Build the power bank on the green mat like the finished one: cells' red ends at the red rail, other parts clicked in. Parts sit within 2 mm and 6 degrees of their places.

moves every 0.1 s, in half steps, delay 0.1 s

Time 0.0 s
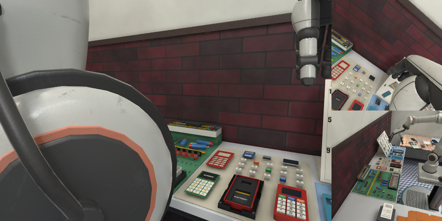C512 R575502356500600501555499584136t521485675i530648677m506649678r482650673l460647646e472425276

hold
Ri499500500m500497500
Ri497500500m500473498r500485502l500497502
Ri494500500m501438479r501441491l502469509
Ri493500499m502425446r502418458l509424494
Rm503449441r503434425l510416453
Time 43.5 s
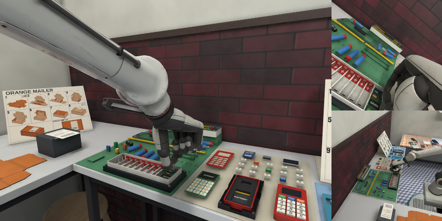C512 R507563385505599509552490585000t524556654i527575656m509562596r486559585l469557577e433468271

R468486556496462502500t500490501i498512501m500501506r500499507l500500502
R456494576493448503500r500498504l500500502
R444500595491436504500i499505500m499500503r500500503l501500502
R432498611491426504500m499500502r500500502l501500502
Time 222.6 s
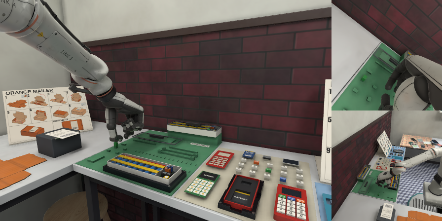C512 R460561438501600500556500583002t525549655i526584657m509562605r486557593l470555584e440473310

R478516536
R492510516
hold
R502498497
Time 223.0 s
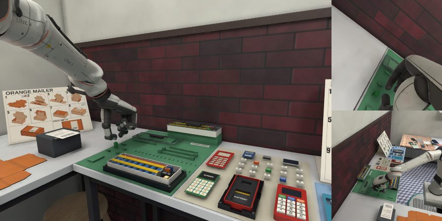C512 R456564446500600500556500583002t525549655i526584657m509562605r486557593l470555584e440475316

hold
hold
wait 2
R500496496
hold
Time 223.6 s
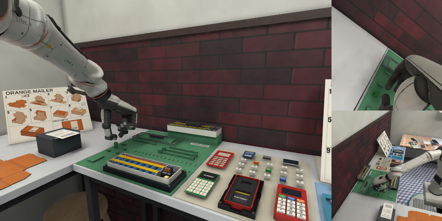C512 R456564446500600500556500583002t525549655i526584657m509562605r486557593l470555584e440475315

hold
R501498498
hold
R496504502
R486514508500502500500
R482524510
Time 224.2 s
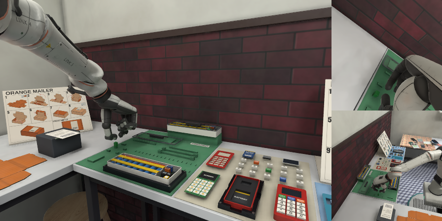C512 R455564446500600500556500583002t525549655i526584657m509562605r486557593l470555584e439475316

R490524505
R498518499
hold
hold
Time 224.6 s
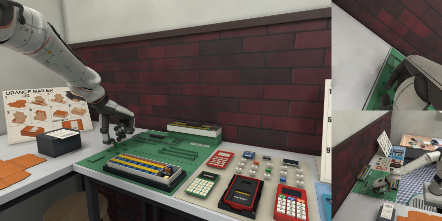C512 R453569448500600500557500582002t525549655i526584657m509562605r486557593l470555584e439476318

hold
Rt500505500i501494500
hold
Rt500504499i501494499
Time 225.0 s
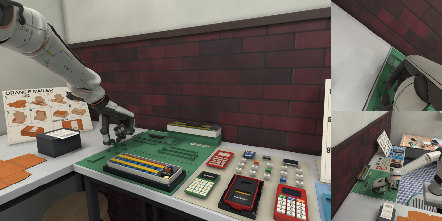C512 R453569448500600500557500582000t525553655i526580658m509562605r486557593l470555584e439476318

Rt500500499i500498499
Rt500502498i500496498m500500499r499500499l500501499
Rt500504498i500495497m500499495r499500496l501501496
Rt501505498i501495497r500500496
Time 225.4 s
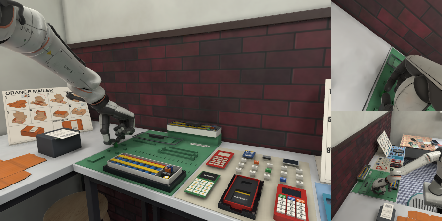C512 R453569448500600500557500582000t524552655i526579657m509562603r486557592l470556583e439476318

Rt501507497i501494497m500500495r500500496l501501496
Rm500500495r500500496l501501497
Rt501505498i501495498m500500496r500501496l501501497
Rt501503499i501497499m500500496r500501496l500501497
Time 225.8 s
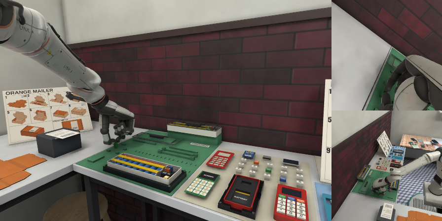C512 R453569448500600500557500582000t524552655i526579657m509561596r486558586l470557578e439476318

R501490498m500501497
R502476497i500497498r499502498
R510460483m500501500
R524452461
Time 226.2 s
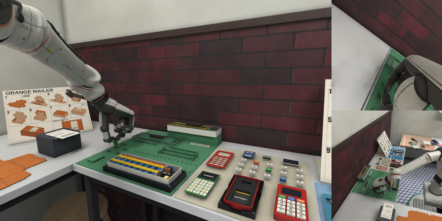C512 R453566447500600500557500583000t525552655i526579657m509562594r486559584l469558576e439476318

R543462435499502502500m500500501r500500501l500499501
R559480407t500504498
R570494390500504500500l501500500
R573498385498504499500t500505498i501496498m500500499r500501498l501501499
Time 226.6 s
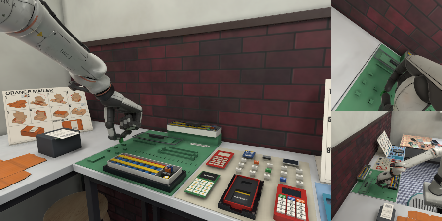C512 R466560428499600501558499582000t524552655i526579657m509562594r486559584l469557577e441469299

R577498383i501495498m500501497r500501497l501501498
R578498381497504501500t501506497m500501497r500501497l500501497
R578498381i501494497m500501497r500501497
R578500381498504499500t501507497
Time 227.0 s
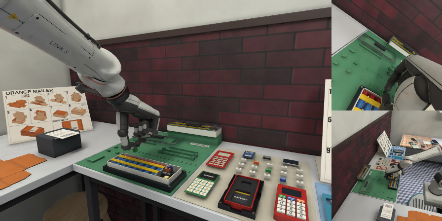C512 R482560403499600501560500580000t524552655i526579657m509564591r486560581l469559573e439467278

R575500386m500500498
R567500395497502498500l500501499
R554502416
R536508445496502500500
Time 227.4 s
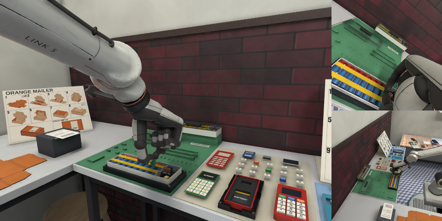C512 R496560381500600502561499579000t524552655i526579657m510564589r486561580l468560572e431469265

R521510470
R509506489498502499500
Rt501506497r499501499
R500500500498500499500t501504498i501496498r499501500l501499500
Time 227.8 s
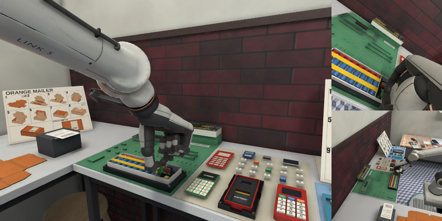C512 R499562377499600501562500579000t524552655i526579657m510564589r486561580l468560572e429469264

Rt500503498i500497498m500500503r500499502l501499502
R501502498m500499504r500499503l501498503
R500508500m500499504r500499503l501499503
R500514500500498500500
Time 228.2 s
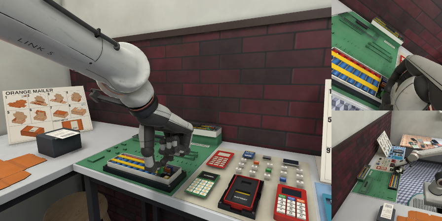C512 R499563377500600500562500579000t524552655i526579657m510562593r486560583l469558575e430469265

R500520500
R500518500
R500514500
R499508497t500502499i500498499
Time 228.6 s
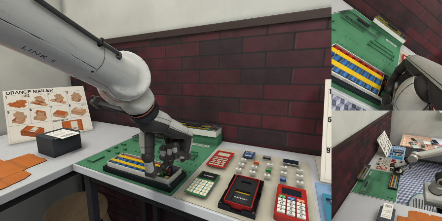C512 R499566377500600500561500579000t524552655i526579657m510562594r486560583l469558576e431469266

Rt500499500i500499500
Ri500501500
R500500500t500498500i500502500
Rt500499500
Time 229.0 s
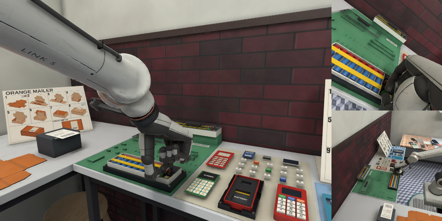C512 R499567377500600500561500579000t524551655i526580657m510562594r486560583l469558576e431469266

Ri499503500m500499504r500499503l500499502
Rm499499507
Rt500501500i500501500m499500507l500499502
Rm500500507r500500503l501500502
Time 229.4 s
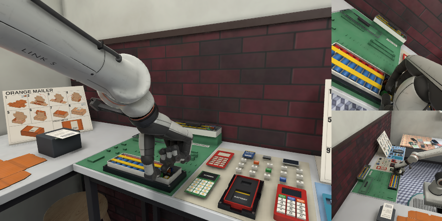C512 R499567377500600500561500579001t524550655i525583657m509561599r486559586l469557578e431469266

Rm500500503l501500502
Rm500501503r500500503l501500502
Rr500500503l500500502
Rr500500503l500500502
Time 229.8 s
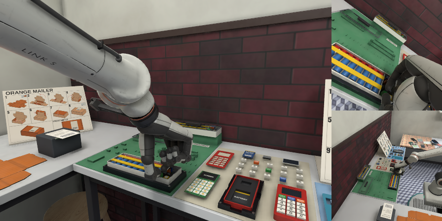C512 R499567377500600500561500579000t524551655i526583657m509562604r486559590l469557581e431469266

R500500500m500500501r500500503l500500502
Rr500499502l501500502
R500500500
Rr500499501l501499501
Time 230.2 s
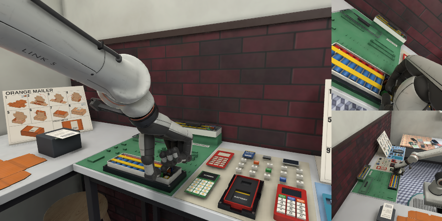C512 R498567377500600500561500579000t524551655i526583657m509562605r486558593l469557583e431469266

Rl500499501
R501496498t500498500i500501499
R501484494501498498500
R503472488501494498500
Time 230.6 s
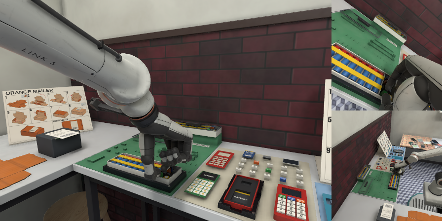C512 R499566377500600500560500580002t524550655i526584656m509562605r486557594l469556584e430469265

R505476477504490498500
R506486471504486498500
R505494477503490499500
hold
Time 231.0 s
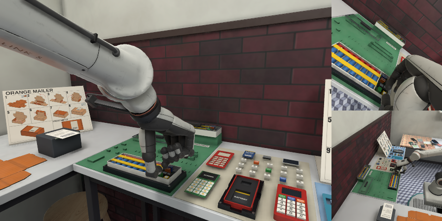C512 R500562372502600503554496584002t524549655i526584656m509562605r486557594l469556584e425470261

hold
hold
R491500506
R482500510500502500500
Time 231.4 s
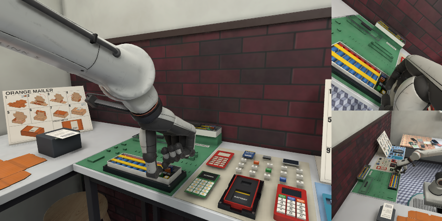C512 R499562373501600503554497584002t524549655i526584656m509562605r486557594l469556584e426470261

R483508508
R491516504
R497518501
R501518498
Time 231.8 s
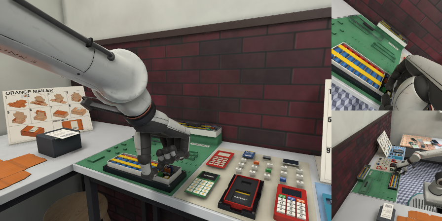C512 R496565374502600503554497584002t524549655i526584656m509562605r486557594l469556584e427470261

R501520498
R499522497
R499528494i499501502
R498536492
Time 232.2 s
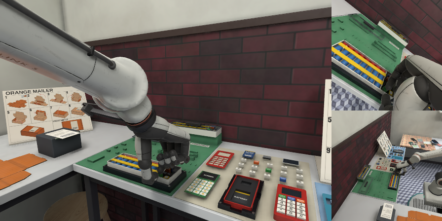C512 R497567374502600504554495584001t524549655i526582653m509562605r486557594l469556584e427470262

R496540491i498502505
R495542490496500502500i498503506
R494542487i498504508
R493538489i498505509
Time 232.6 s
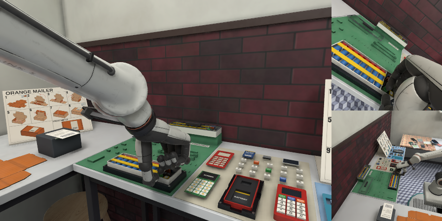C512 R497568375503600507554493584001t524549655i526581652m509562605r486557594l469556584e427470262

R495518492i498506509
R496498495i497506510
R499488497i497507509
R501482498
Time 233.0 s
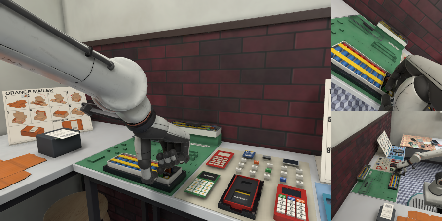C512 R496566374502600504554495584002t524549655i525583659m509562605r486557594l469556584e426470261

R507484497
R511486493i500500498
R515488491i501496495
R514490492i501496495
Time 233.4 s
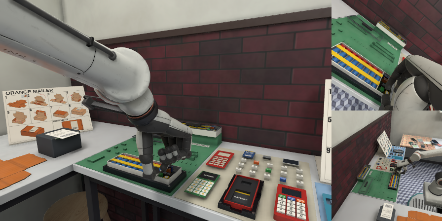C512 R498563373502600503554496584003t524549655i525586660m509562605r486557594l469556584e425470261

R508494495i501498497
Rt500501500
R501500498
hold
R502500501t500498500i499502500
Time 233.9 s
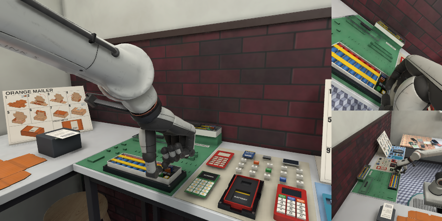C512 R500562372502600503554496584002t524550655i526584657m509562605r486557594l469556584e425470261

R499496513
R498492529
R496494556503502499500
R494498583
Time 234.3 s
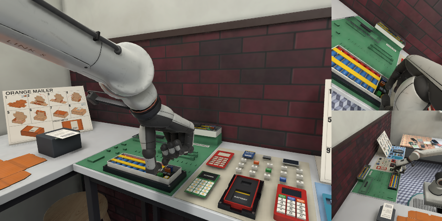C512 R499561379502600504555496583005t524548655i525586657m509562605r486557594l469556584e429469264

R491502607504502498500
R491500621505502496500
R490500627507502497500
R490500627507502497500
